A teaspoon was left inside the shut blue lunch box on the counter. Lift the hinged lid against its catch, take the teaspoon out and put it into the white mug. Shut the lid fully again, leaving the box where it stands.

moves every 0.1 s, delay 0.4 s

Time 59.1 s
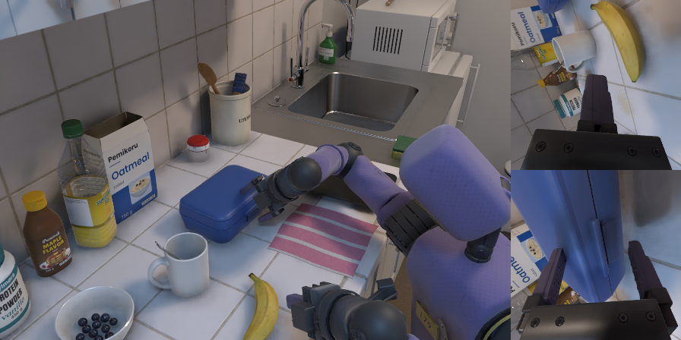C532 R498649455446571545554571455064e554633477 L512633371455553572511583446000e566625295

Re501494499
R502498500500500500504
R503488493
R504476483500500500507
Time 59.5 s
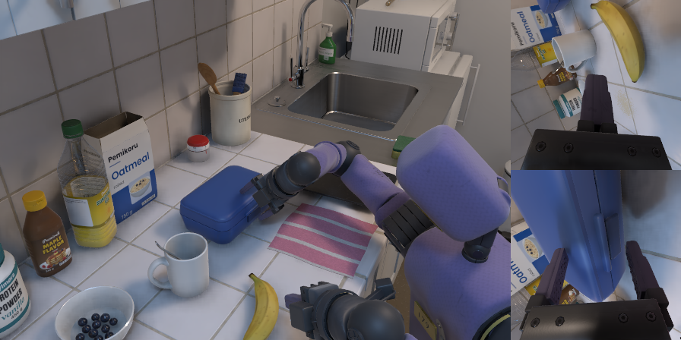C532 R498647453448574543557567453060e553632476 L512633371455553572512583446000e567625295

R505468476e492462484
R505466475e495460481
R505471480
R504481486
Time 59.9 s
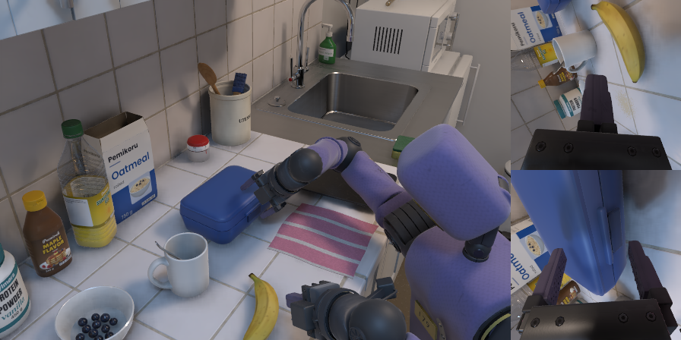C532 R499644451448574543557567453067e553629476 L512633371455553572511583446000e567625295

R502490492
R501496497
hold
hold
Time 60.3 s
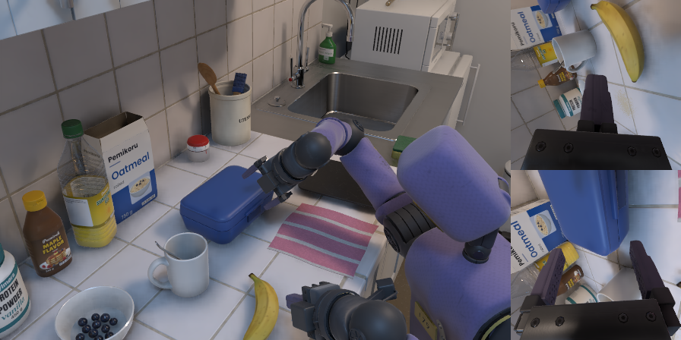C532 R501630442448574543557567453067e551614469 L512633371455553572512583446000e567625295

hold
hold
R501499500
R500499501
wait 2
R502500499
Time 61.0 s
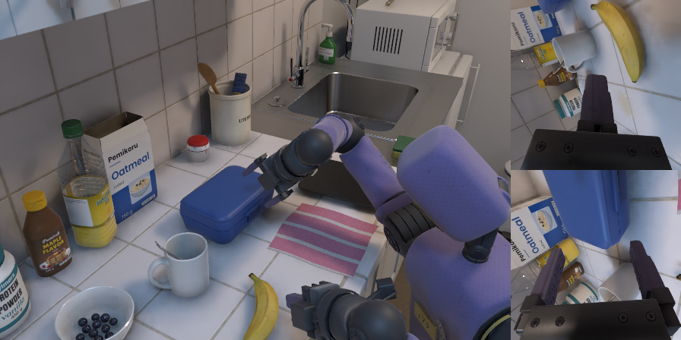C532 R501629441448574543557567453067e550612467 L512633371455553572512583446000e567625295

hold
hold
hold
hold
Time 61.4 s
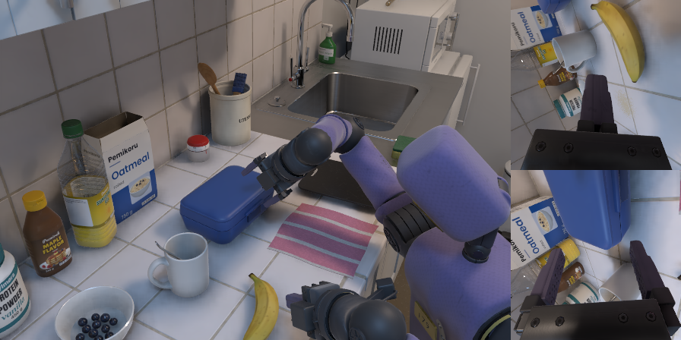C532 R500629441448574543557567453067e550612467 L512633371455553572512583446000e567625295

hold
hold
hold
hold
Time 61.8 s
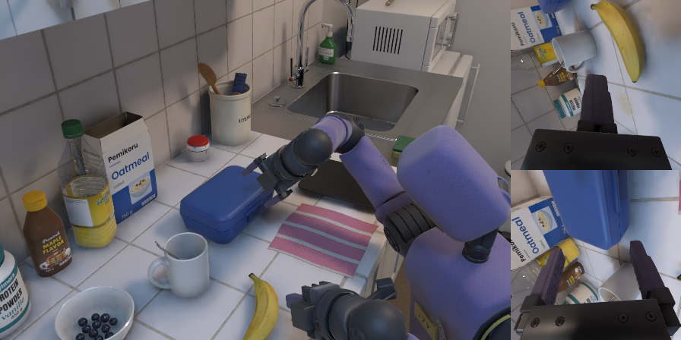C532 R500629441448574543557567453067e550612467 L512633371455553572512583446000e567625295

hold
hold
hold
hold
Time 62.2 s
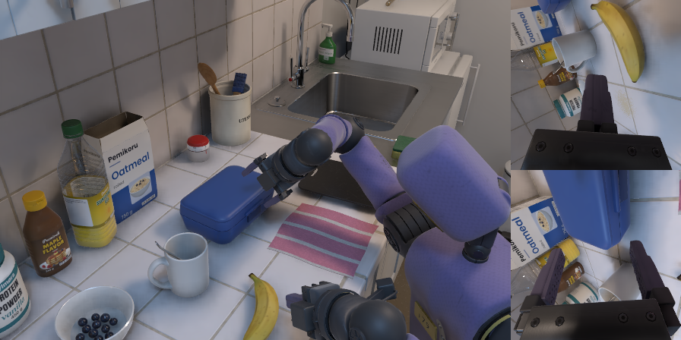C532 R500629441448574543557567453067e550612467 L512633371455553572512583446000e567625295

done
